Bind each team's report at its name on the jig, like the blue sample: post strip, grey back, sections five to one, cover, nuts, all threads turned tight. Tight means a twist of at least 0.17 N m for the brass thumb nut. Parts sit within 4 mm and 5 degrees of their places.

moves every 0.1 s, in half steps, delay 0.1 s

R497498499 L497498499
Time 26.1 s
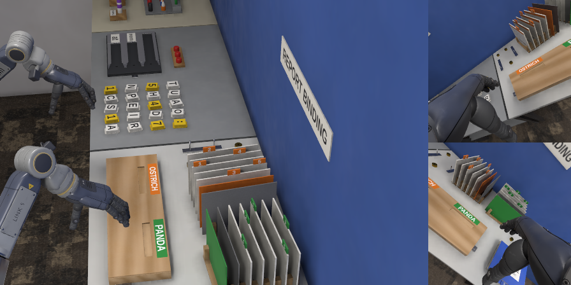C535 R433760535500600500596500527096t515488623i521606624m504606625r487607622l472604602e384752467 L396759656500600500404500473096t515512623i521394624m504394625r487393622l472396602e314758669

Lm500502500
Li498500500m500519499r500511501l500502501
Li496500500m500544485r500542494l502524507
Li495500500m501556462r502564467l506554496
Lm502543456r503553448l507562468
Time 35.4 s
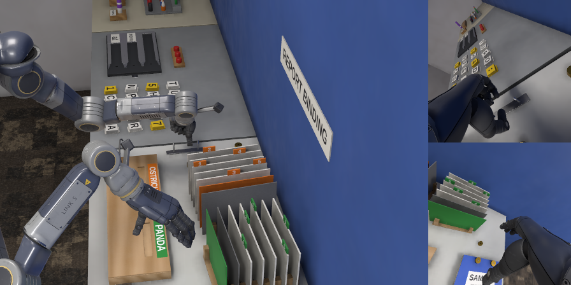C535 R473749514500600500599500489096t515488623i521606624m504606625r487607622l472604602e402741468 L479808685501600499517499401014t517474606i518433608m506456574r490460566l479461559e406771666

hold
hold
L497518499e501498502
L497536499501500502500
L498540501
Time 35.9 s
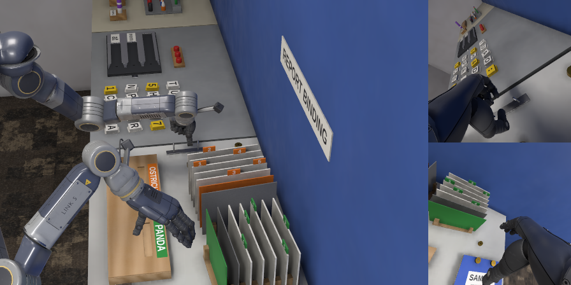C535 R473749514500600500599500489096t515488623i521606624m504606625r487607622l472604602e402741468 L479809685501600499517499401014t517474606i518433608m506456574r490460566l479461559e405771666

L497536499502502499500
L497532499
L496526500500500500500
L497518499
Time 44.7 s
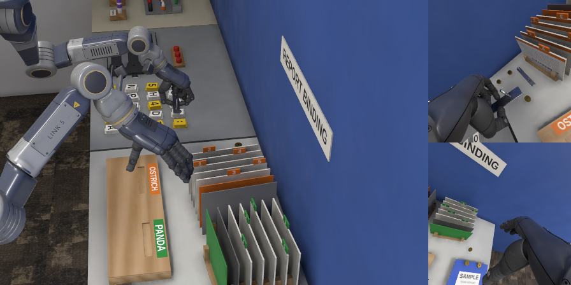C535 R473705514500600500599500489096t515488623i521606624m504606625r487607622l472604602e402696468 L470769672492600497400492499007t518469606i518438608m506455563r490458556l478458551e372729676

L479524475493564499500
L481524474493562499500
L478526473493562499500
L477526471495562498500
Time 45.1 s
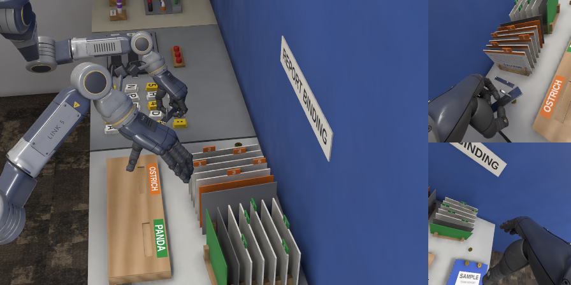C535 R473705514500600500599500489096t515488623i521606624m504606625r487607622l472604602e402696468 L466774667490599496411493545007t518469606i518438608m506455563r490458556l478458551e372727679

L474526470495564498500e528488511
L474528468493564499500e534486510
L474530468493562499500e536490505
L473530467494562496500t500497499i501507497r500499500e538494500
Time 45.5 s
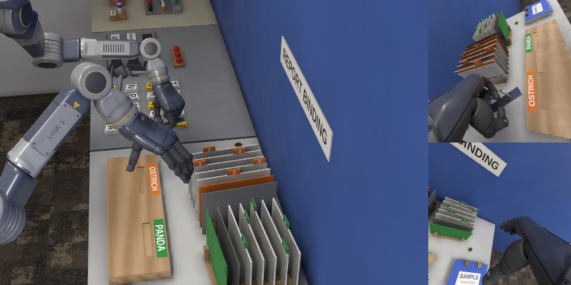C535 R473705514500600500599500489096t515488623i521606624m504606625r487607622l472604602e402696468 L461781661489599496442497581007t518469606i518438608m506455563r490458556l478458551e378725681

L471532467494562496500e539494499
L471532467494562496500e542494495
L471532467494562496500e543494492
L471532467496562495500t500495497i501505497e544494490
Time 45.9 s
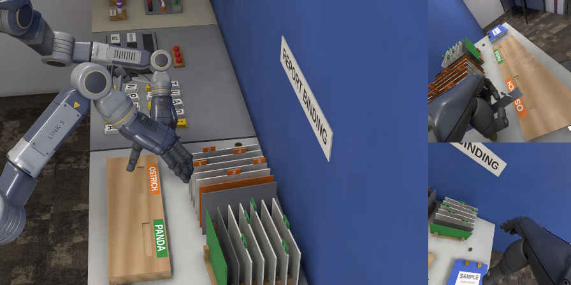C535 R473705514500600500599500489096t515488623i521606624m504606625r487607622l472604602e402696468 L456788654490599496485502599008t518470607i518439608m506455563r490457556l478458551e386724681

L472534469496562495500e545496487
L474534470496562495500e546496484
L476532474497560495500e545496483
L480530477497558495500e543496479
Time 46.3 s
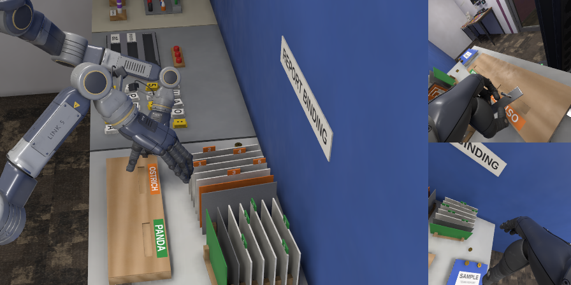C535 R473705514500600500599500489096t515488623i521606624m504606625r487607622l472604602e402696468 L450796647492600497532506595008t518469607i518439607m506455563r490457556l478458551e395723678

L481528480497556495500e540496478
L484524486497552495500e537496480
L486520489499546494500e533496482
L488518490500542496500e529496482
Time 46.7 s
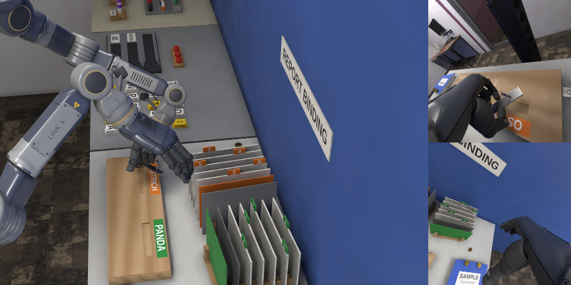C535 R473705514500600500599500489096t515488623i521606624m504606625r487607622l472604602e402696468 L447803643495600498568505573008t518469607i518439607m506455563r490457556l478458551e403722674

L492516493500538496500
L493516495501536497500
L496512495501532497500
L496510495501528497500
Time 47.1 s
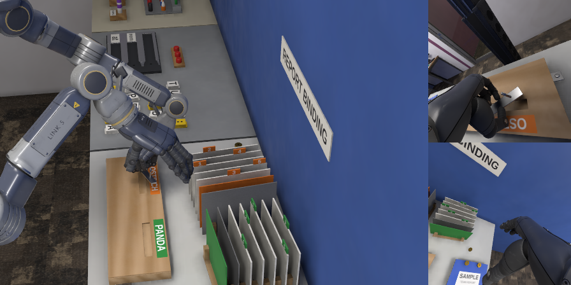C535 R473705514500600500599500489096t515488623i521606624m504606625r487607622l472604602e402696468 L445807641497600499587503549008t518469607i518439607m506455563r490457556l478458551e408722670

L495508498501524497500
L495508498499520498500
L497506499499518498500
L497506499501516497500
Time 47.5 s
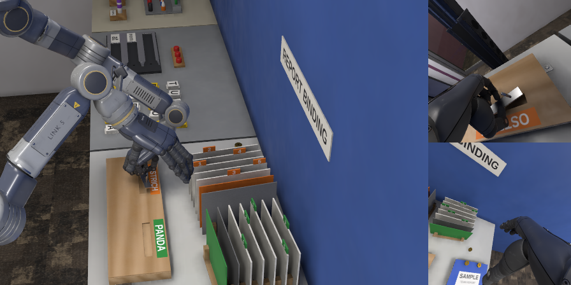C535 R473705514500600500599500489096t515488623i521606624m504606625r487607622l472604602e402696468 L445809641499600500595502532008t518469607i518439607m506455563r490457556l478458551e410721668

L497504499501514497500
L497504499500514500500
L497504499500514500500
L497502499501512497500
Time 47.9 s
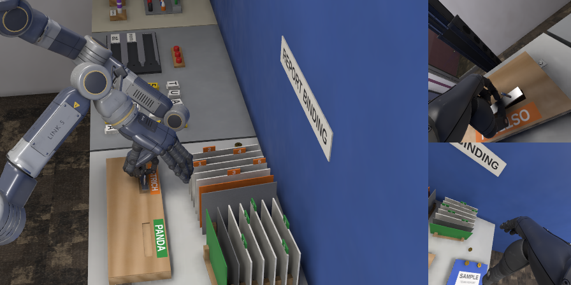C535 R473705514500600500599500489096t515488623i521606624m504606625r487607622l472604602e402696468 L445811640499600500598501521008t518469607i518439607m506455563r490457556l478458551e412721666

hold
L496500502500502500500
hold
hold
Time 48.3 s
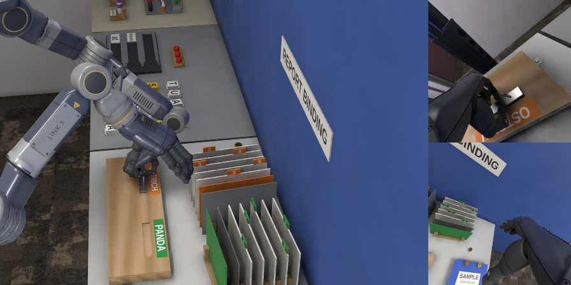C535 R473705514500600500599500489096t515488623i521606624m504606625r487607622l472604602e402696468 L445811640500600500599500515008t518469607i518439607m506455563r490457556l478458551e412721666

L497500499500502496500
L495500498500504491500
L495502498499504489500e491498513
L497504499500502491500
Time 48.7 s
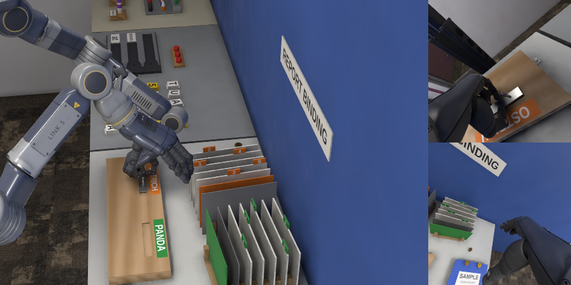C535 R473705514500600500599500489096t515488623i521606624m504606625r487607622l472604602e402696468 L444812640503600500599497513008t518469607i518439607m506455563r490457556l478458551e411722667

L498502501
L498502501
hold
L497500499
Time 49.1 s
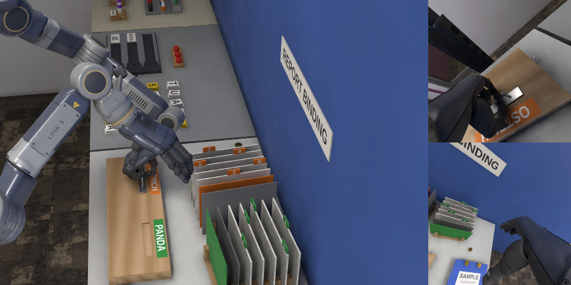C535 R473705514500600500599500489096t515488623i521606624m504606625r487607622l472604602e402696468 L444813640507600500599493512008t518469607i518439607m506455563r490457556l478458551e410721668

hold
L497502499
hold
hold
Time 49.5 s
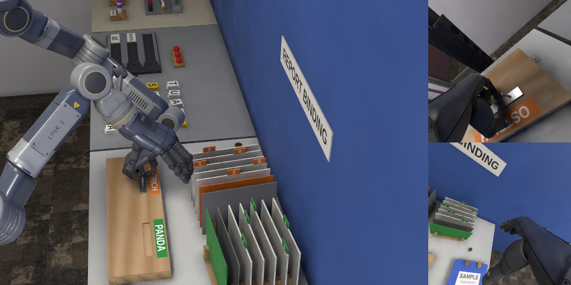C535 R473705514500600500599500489096t515488623i521606624m504606625r487607622l472604602e402696468 L444813640507600500599493512008t518470607i518439607m506455563r490457556l478458551e410721668

Lt500496497i501503499
Lt500499499i500501500
Lt500501500i500499500
Lt500503500i500498500
